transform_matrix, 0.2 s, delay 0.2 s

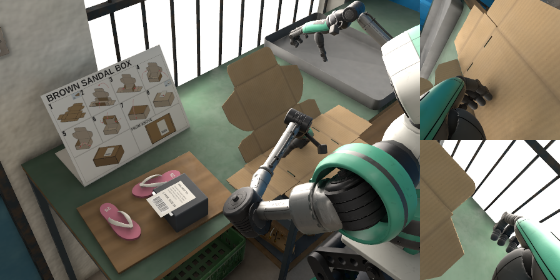R 605 -352 1020, 12 4 -99, 95 30 13, 96, tips 17 -29 116, 24 81 105, 5 84 111, -13 78 106, -32 69 91. L 410 -99 845, 31 14 -94, -6 99 13, 70, tips 15 -4 124, 21 -90 125, 4 -89 125, -12 -90 122, -27 -91 108. Base. Camera -190 792 1867, 54 -48 -69, -66 -75 1
right matrix: -0.302 0.945 0.123 0.605 0.953 0.299 0.040 -0.352 0.001 0.130 -0.992 1.020; gripper: 0.096; thumb: 0.017 -0.029 0.116; index: 0.024 0.081 0.105; middle: 0.005 0.084 0.111; ring: -0.013 0.078 0.106; little: -0.032 0.069 0.091
left matrix: -0.948 -0.056 0.313 0.410 -0.012 0.990 0.141 -0.099 -0.317 0.130 -0.939 0.845; gripper: 0.070; thumb: 0.015 -0.004 0.124; index: 0.021 -0.090 0.125; middle: 0.004 -0.089 0.125; ring: -0.012 -0.090 0.122; little: -0.027 -0.091 0.108
base: 0.000 0.000 0.000

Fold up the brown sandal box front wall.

right matrix: -0.511 0.820 0.257 0.538 0.859 0.476 0.188 -0.375 0.032 0.317 -0.948 0.997; thumb: 0.017 -0.032 0.114; index: 0.023 0.082 0.106; little: -0.031 0.070 0.092
left matrix: -0.986 -0.035 0.164 0.411 -0.007 0.986 0.167 -0.098 -0.167 0.164 -0.972 0.834; gripper: 0.074; thumb: 0.014 -0.004 0.124; index: 0.026 -0.097 0.125; ring: -0.012 -0.089 0.122; little: -0.027 -0.091 0.109
